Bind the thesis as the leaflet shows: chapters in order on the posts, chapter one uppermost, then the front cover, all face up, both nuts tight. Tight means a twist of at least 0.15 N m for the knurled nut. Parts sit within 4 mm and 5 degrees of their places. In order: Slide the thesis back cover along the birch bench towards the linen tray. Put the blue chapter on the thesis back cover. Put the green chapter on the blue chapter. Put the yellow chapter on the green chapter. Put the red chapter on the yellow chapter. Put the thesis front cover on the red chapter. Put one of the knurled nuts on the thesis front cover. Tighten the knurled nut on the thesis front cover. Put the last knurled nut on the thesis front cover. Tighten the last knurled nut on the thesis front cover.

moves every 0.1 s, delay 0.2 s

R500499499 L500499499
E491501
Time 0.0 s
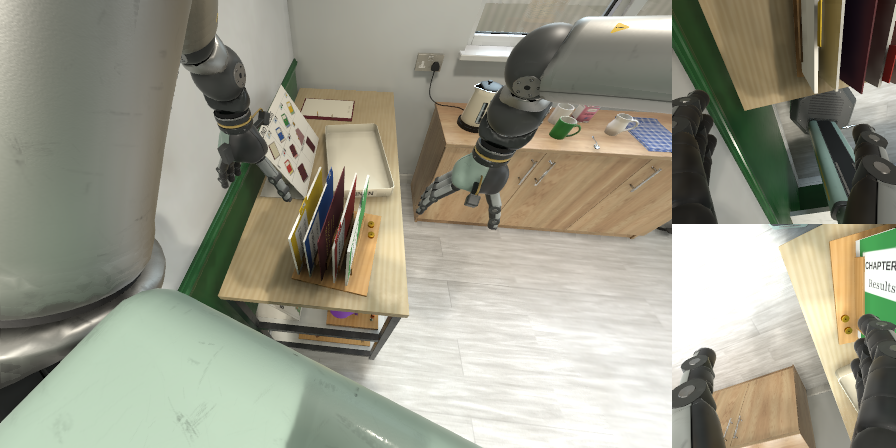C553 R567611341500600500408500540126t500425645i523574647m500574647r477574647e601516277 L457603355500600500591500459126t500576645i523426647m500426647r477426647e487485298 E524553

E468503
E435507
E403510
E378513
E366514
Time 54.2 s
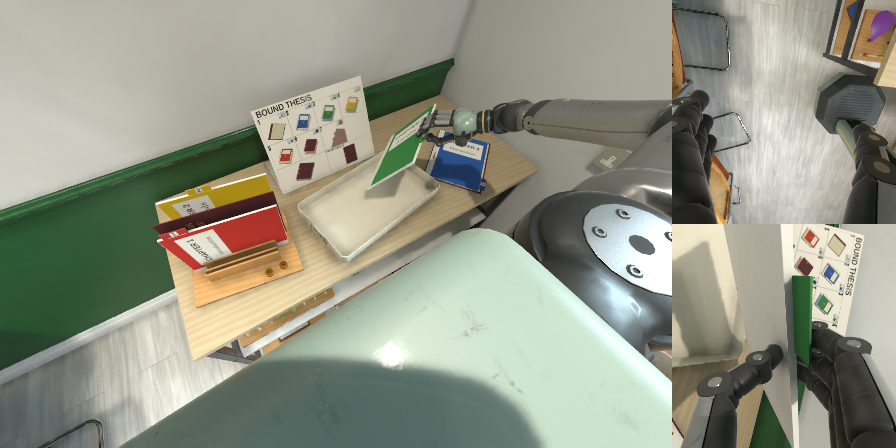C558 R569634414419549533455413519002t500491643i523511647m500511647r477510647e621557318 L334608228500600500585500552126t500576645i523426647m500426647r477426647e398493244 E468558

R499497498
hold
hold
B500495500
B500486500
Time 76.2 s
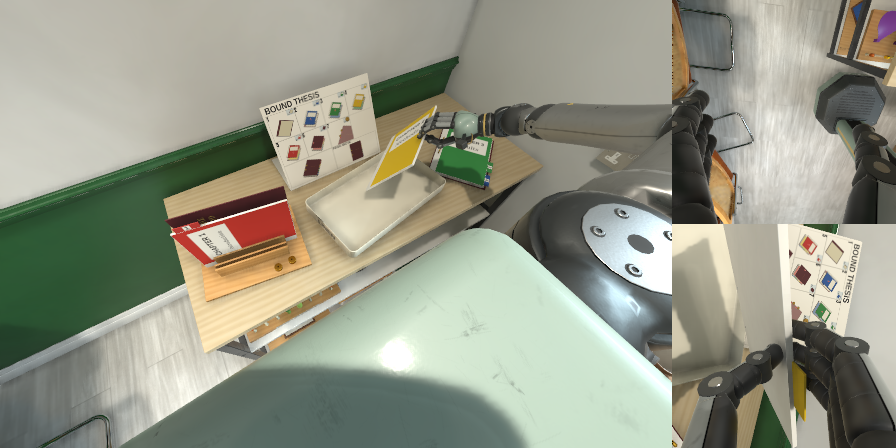C558 R570635413420548536456412519001t500491643i523510647m500509648r477509647e622557316 L334608228500600500585500552126t500576645i523426647m500426647r477426647e398493244 E468558

B500492500
B500482500
B500471500
R505500501500500502500 B499462500
R505501501 B499454500
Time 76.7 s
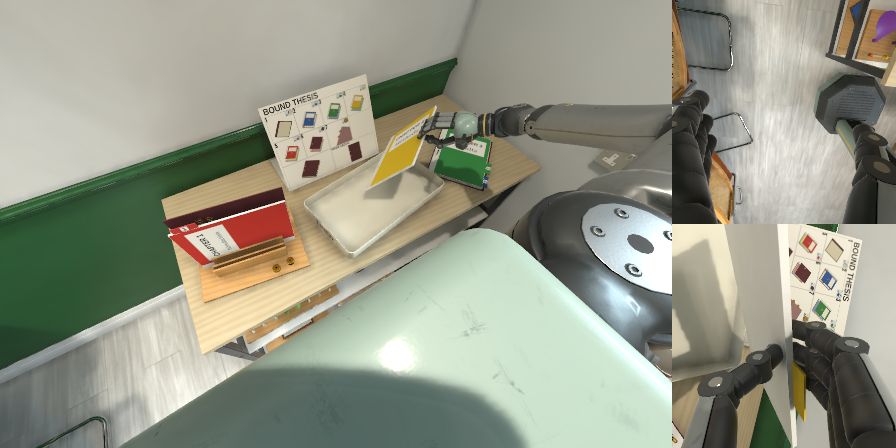C558 R570634414420548536455412519001t500491643i523510647m500509648r477509647e624557318 L335609229500600500585500552126t500576645i523426647m500426647r477426647e400493245 E468558

Rt500520490m500481490r500483491 B499448500
B499443500
B499441499
B499439499
B499440500
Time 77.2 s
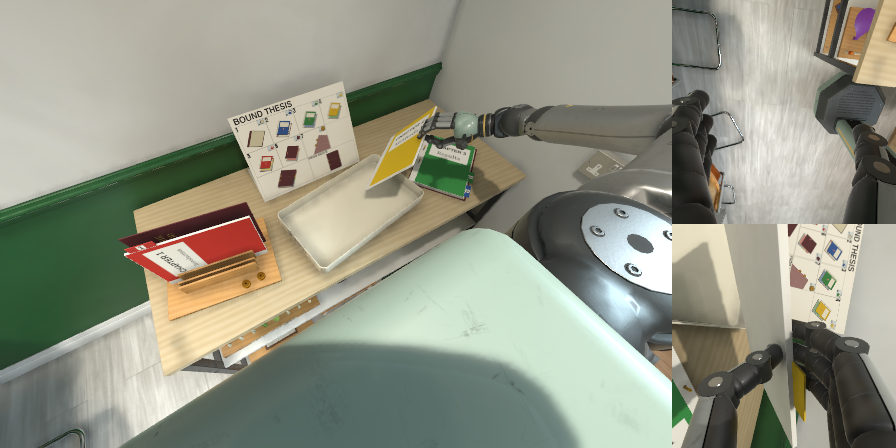C558 R570635413420547536457412519001t500491643i523510647m500509648r477509647e622557317 L334608229500600500585500552126t500576645i523426647m500426647r477426647e398493244 E468558

R500497498 B499442500
B499446499
B500451499
B500458500
B499467500
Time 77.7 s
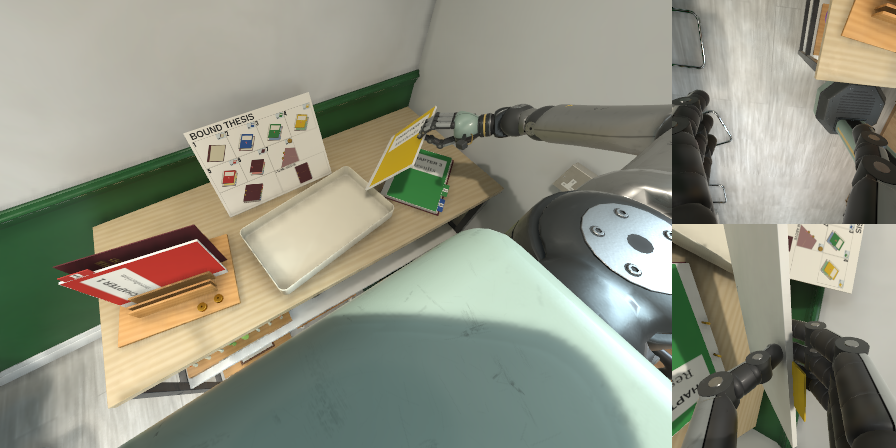C558 R569635413419547536457412519001t500491643i523510647m500509648r477509647e623557318 L334608228499600500585501552126t500576645i523426647m500426647r477426647e399493245 E468558

Rt500519491i500481490r500482491 B499477500
B500487500
hold
hold
hold
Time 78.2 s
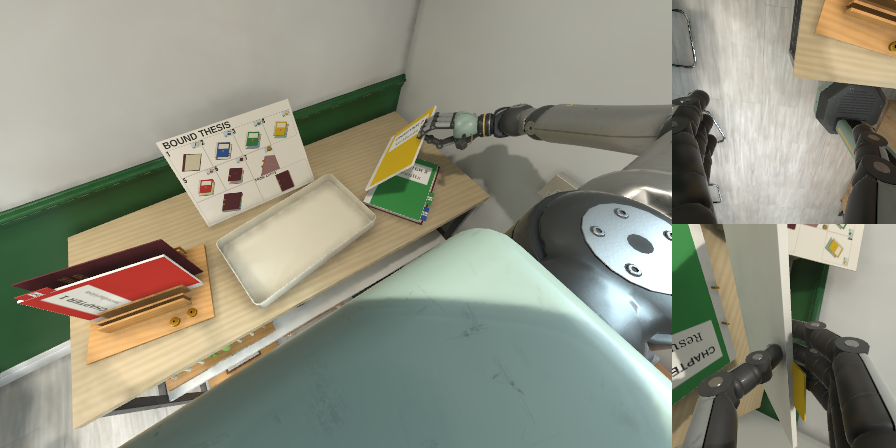C559 R569635413419547535457412519001t500491643i523510647m500509648r477509647e621557316 L333608228499600500585501552126t500576645i523426647m500426647r477426647e396493243 E468558

hold
hold
hold
hold
hold
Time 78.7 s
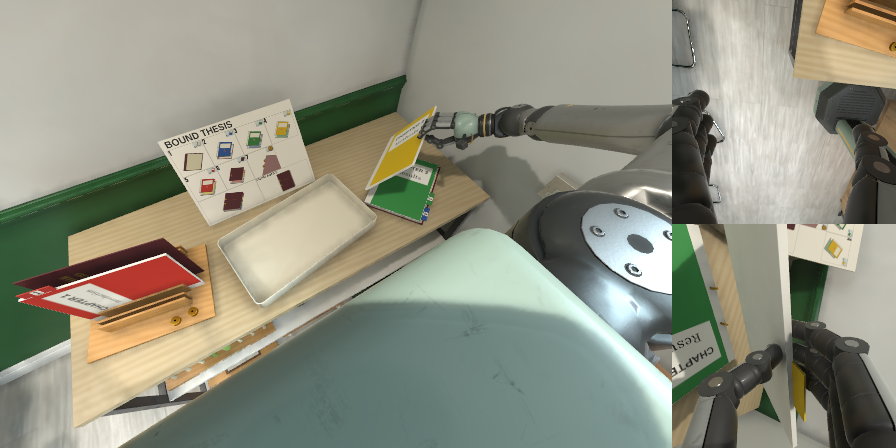C558 R570635413420547536457412519001t500491643i523510647m500509648r477509647e622557317 L334608229500600500585500552126t500576645i523426647m500426647r477426647e398493244 E468558

hold
R499504498
R500511499
R500517499t500518492
R499519499501500500500
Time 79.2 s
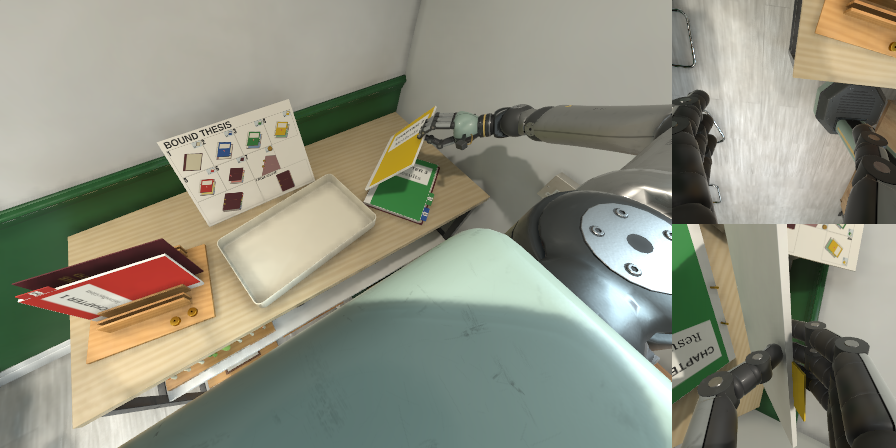C558 R570636413420547536457412519001t500491643i523510647m500509648r477509647e622557318 L334608229500600500585500552126t500576645i523426647m500426647r477426647e398493244 E468558

R500516497
R503511496500500499500e495507503
R506507495499500498500
R509506493499500496500
R509505494498500494500
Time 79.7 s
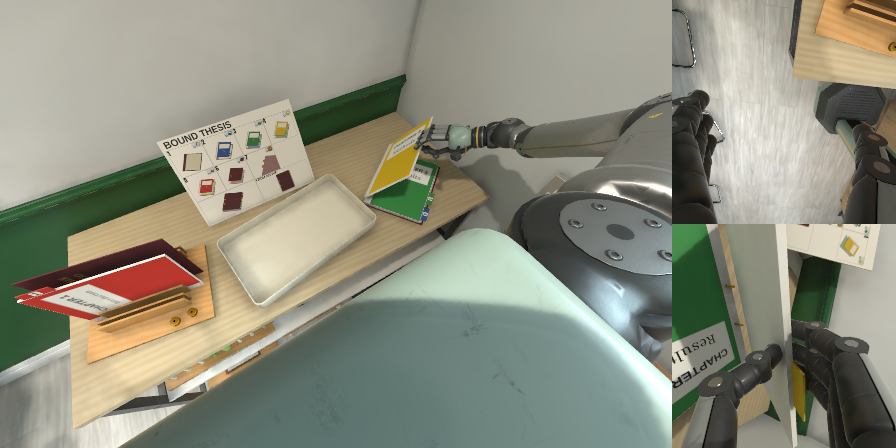C558 R570646413420548535456413519001t500491644i523509647m500509647r477509647e617561323 L334608228500600500585500552126t500576645i523426647m500426647r477426647e398493244 E468558

R510507494497500492500
R510508494496500492500
R510509493496500492500
R508508494497500493500t500521490r500485492
R505506496498500495500
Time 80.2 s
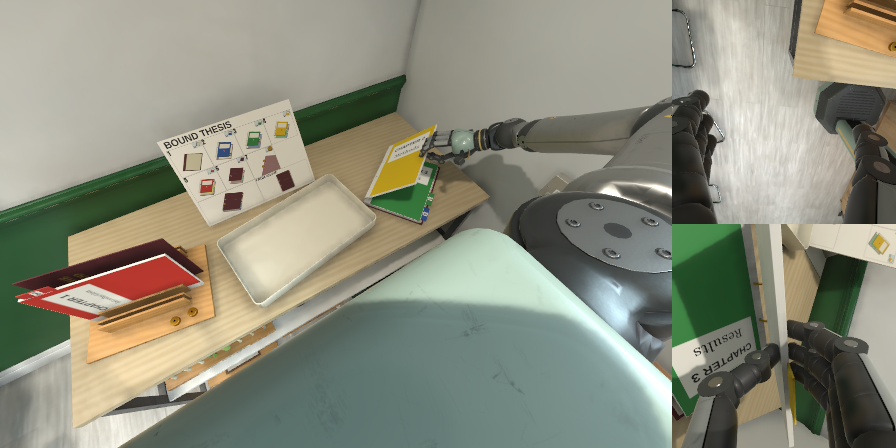C558 R576651411426559532445420524001t500489645i523508646m500508647r477507647e618559322 L334608228500600500585500552126t500576645i523426647m500426647r477426647e398493244 E468558

R504506497498500496500
R503506497498500495500
R503506497498500495500t500523488i500485492m500485492
R504505497498500495500
R503505497498500496500
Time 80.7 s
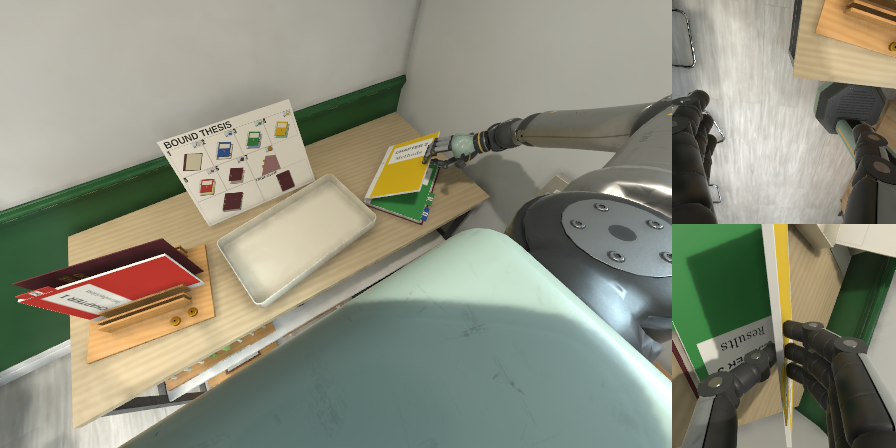C558 R579657409434569529437428527001t500488646i523507646m500506646r477506646e618559322 L334608228500600500585500552126t500576645i523426647m500426647r477426647e398493244 E468558

R502504498499500497500
Rt500525488i500486493m500486493r500488494
hold
R500499499500500499500
hold
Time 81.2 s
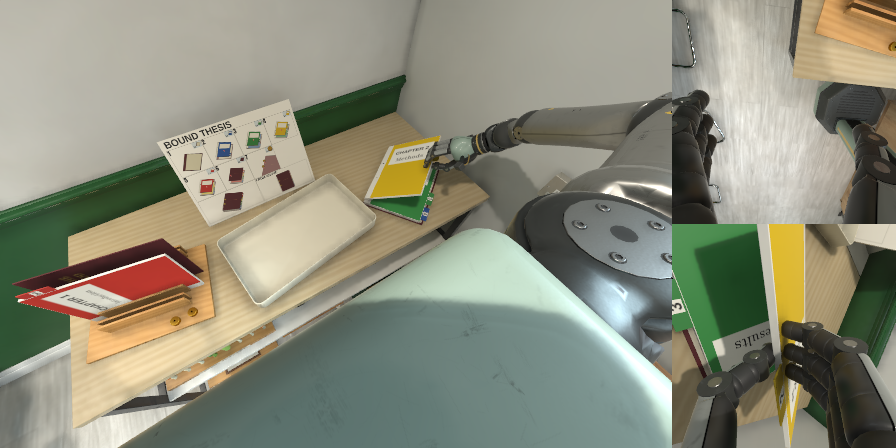C558 R581660409437573528433432529002t500487646i523506645m500506646r477506645e617559323 L334608229500600500585500552126t500576645i523426647m500426647r477426647e398493244 E468558

hold
R500503499499500498500t500520490i500490495m500490495r500491496
R501509498498500497500t500507498i500497499m500497499r500497499
R503515497498500496500t500499500i500501500m500501500r500501500
R504520497498500495500
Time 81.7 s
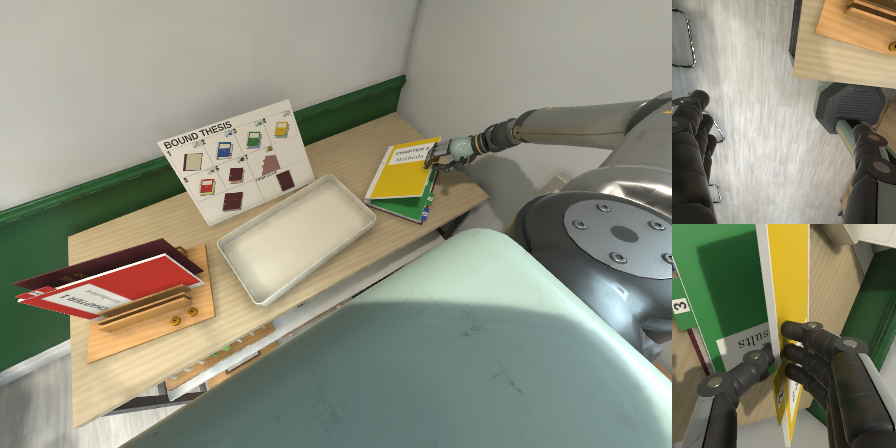C558 R581662408440575527431434530003t500486646i523506645m500506645r477506645e616559324 L334608229500600500585500552126t500576645i523426647m500426647r477426647e398493245 E468558

R504522498498500495500t500501499i500502500m500502500r500501500
R504523498498500495500t500502499i500502500r500501500
R503522497498500495500t500500498i500504500m500503500r500503500
R502522497498500495500t500499498i500508501m500509501r500508501
R501520498498500495500t500497497i500512502m500514501r500513501
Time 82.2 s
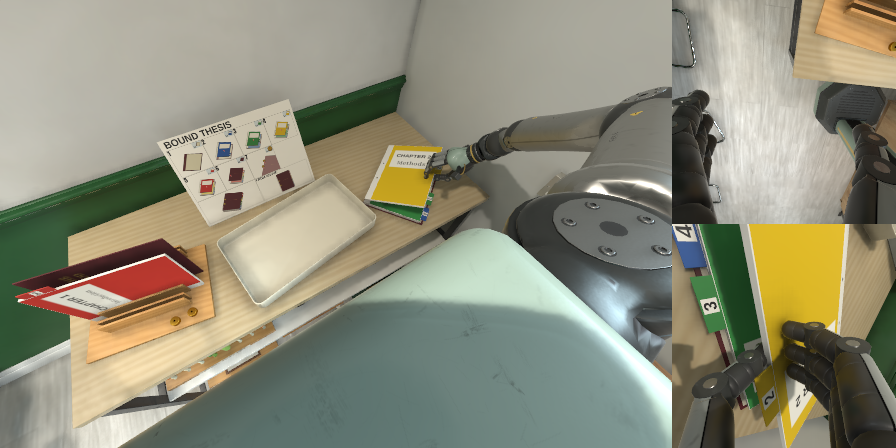C558 R585674407446581524426441533012t500479647i523509645m500509645r477509646e612563329 L334608229500600500585500552126t500576645i523426647m500426647r477426647e398493244 E468558

R500517499498500495500t500496496i500516501m500517500r500516500
R500514499499500496500i500513501m500510500r500512500
R502512498499500497500t500497498i500505500m500503500r500504500
R505508496499500498500i500499500m500498500r500499500
R507504495499500498500
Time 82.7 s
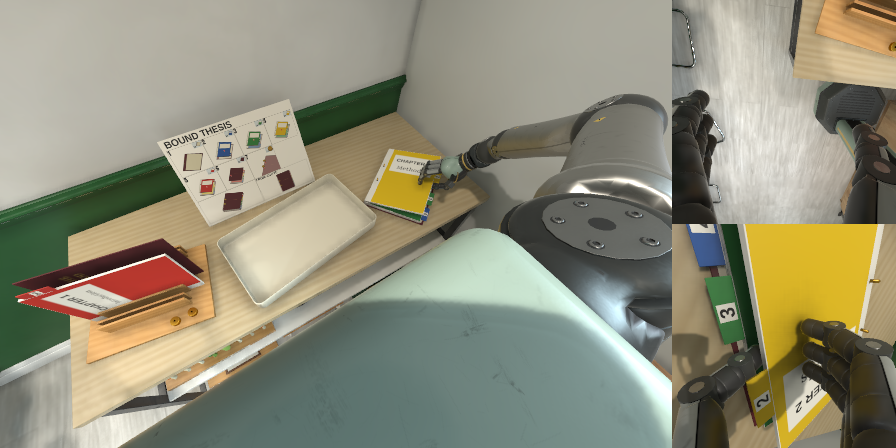C558 R586683406452585522422447534033t500474644i523525647m500525646r477525646e608567332 L334608228500600500585500552126t500576645i523426647m500426647r477426647e398493244 E468558

R510500495499500497500t500501500
R511495495499500496500
R508483496497499491500t500502501
R502471497495496487500e504479500
R493460500495487485500t500501501e497481505
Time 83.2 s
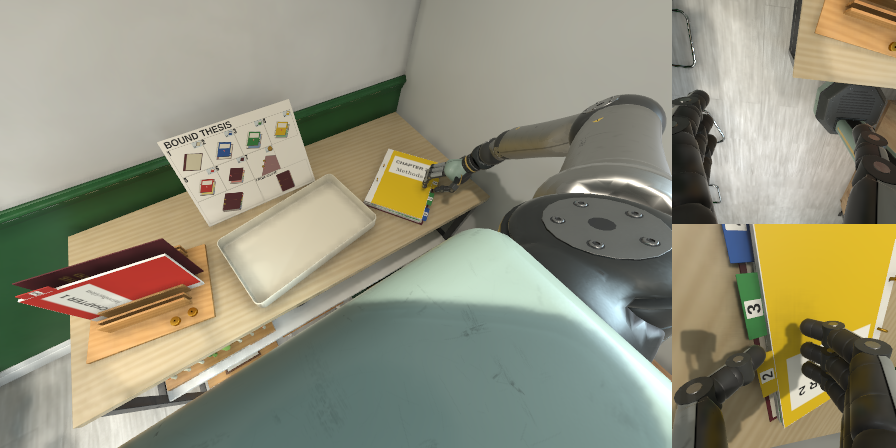C558 R591684405457588519419453535032t500474643i523523646m500523646r477524646e607567332 L334608229500600500585500552126t500576645i523426647m500426647r477426647e398493244 E468558

R485455503496477485500t500501501e487485513
R477454504497471486500e480484519
R471459500497470487500
R459468490499473491500
R447478479500476495500
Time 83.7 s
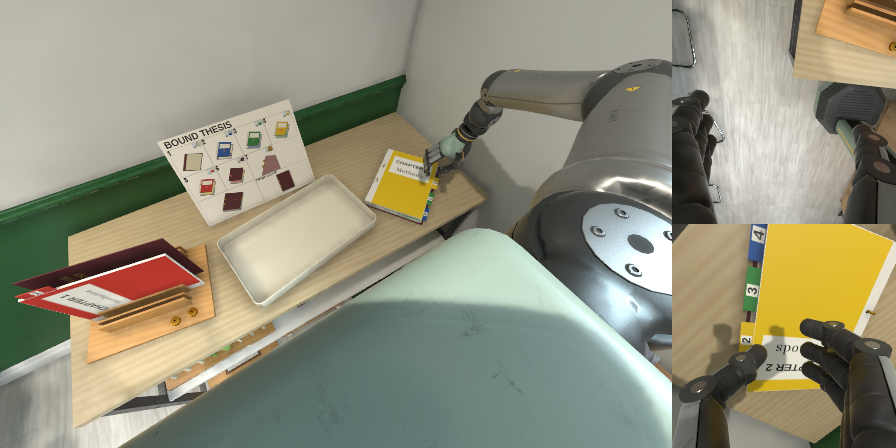C558 R584663406478598503403478504030t500475645i523523646m500523646r477524646e606557335 L334608229500600500585500552126t500576645i523426647m500426647r477426647e398493244 E468558

R442484473501477497500
R439486471501478498500
R438487471501479498500e486490511
R438488472502479499500e481488513
R439488472501478499500
